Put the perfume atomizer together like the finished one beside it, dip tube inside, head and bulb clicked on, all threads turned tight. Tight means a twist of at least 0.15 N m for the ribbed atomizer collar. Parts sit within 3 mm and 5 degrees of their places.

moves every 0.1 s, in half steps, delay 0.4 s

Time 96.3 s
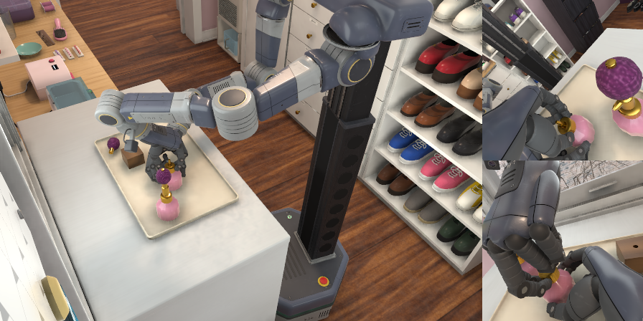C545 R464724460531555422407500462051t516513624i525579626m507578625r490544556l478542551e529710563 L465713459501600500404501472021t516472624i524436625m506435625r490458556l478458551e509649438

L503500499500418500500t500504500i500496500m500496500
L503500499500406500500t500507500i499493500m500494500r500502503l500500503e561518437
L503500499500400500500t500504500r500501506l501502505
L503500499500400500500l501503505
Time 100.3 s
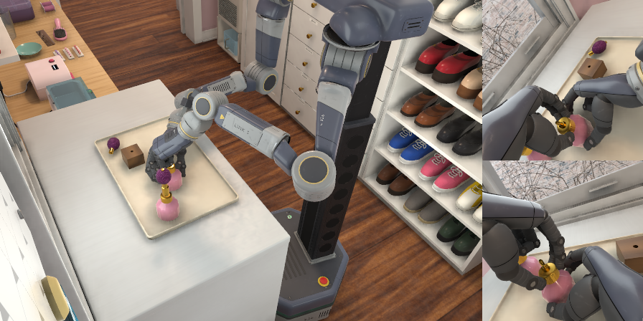C545 R464724460531555423407500462051t516513624i525579626m507579625r490544556l478542551e529710563 L465713459500600499599500513022t516472624i524435625m507434626r490460560l479459555e551670412

L502498501500562500500t500486495i499507498r499499499
L500498500502560501500t500484495i499508498m500508497r499499499
L500498500503556499500
L500498500500556500500r500499499
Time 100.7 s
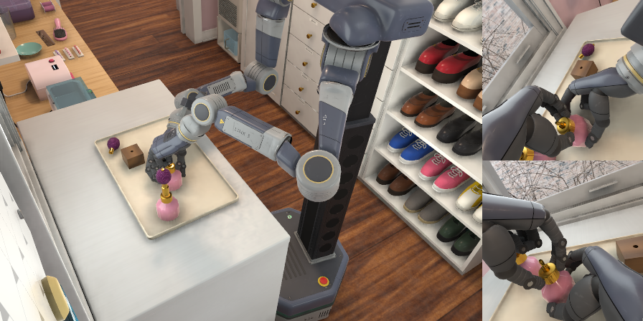C545 R464724460531555423407500462051t516513624i525579626m507579625r490544556l478542551e529710563 L465713459501600499599499487022t516472624i524435625m506435625r491459558l479459552e554665409

L501498503500556500500
L501498503500556500500
L501498503500558500500
L501498503500558500500e461496512
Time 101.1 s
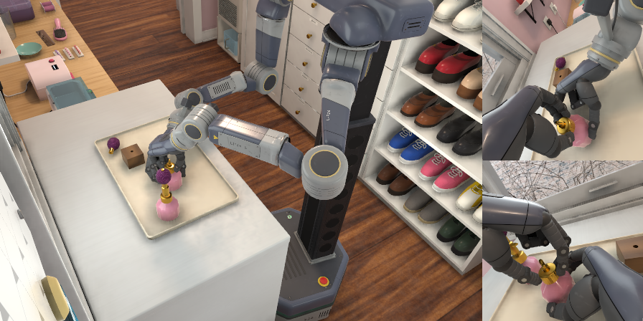C545 R464724460531555422407499462051t516513624i525579626m507579625r490544556l478542551e529710563 L465713459501600500584499446021t516472624i524436625m506435625r490458557l478458551e554662408

L501498503500556500500
L501498503500556500500t496483495m500506498
L502498504500558500500
L502498504500558500500t493484495e447486522
